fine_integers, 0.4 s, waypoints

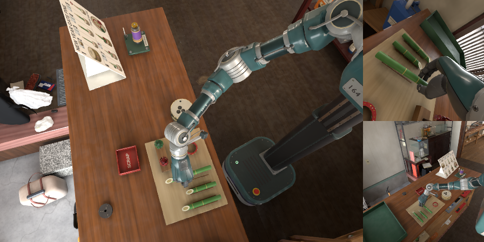R 561 -112 48, 16 -1 -99, 16 99 2, 13, tips 15 32 124, 24 60 125, 6 60 125, -10 41 57, -21 40 52. Base. Camera 655 34 968, -21 -36 -91, -88 48 1
56101,-11178,4838,2488,29687,128,1263,1523,3249,12398,2394,5998,12537,629,6026,12480,-973,4139,5716,-2143,4032,5194,0,0,0

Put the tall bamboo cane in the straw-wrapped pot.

53948,-14239,9468,1447,26850,809,53,1694,4684,11949,2257,5239,12258,592,5383,12210,-1056,4199,5586,-2108,4040,5181,-56,-44,-8
